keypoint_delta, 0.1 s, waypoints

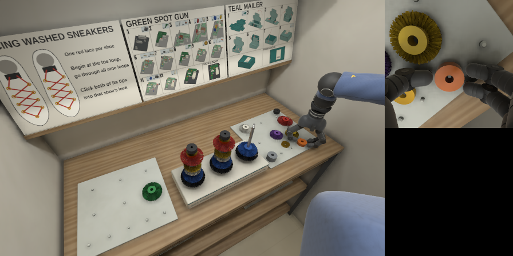R 539 727 657, 0 100 -1, 93 0 -37, 45, tips 0 -35 158, 15 33 160, -15 33 160. Base. Camera 1542, -2 68 73, 100 2 0

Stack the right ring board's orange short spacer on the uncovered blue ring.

R500501500496500501504500498t500500500i500500500m500500500 B500500499
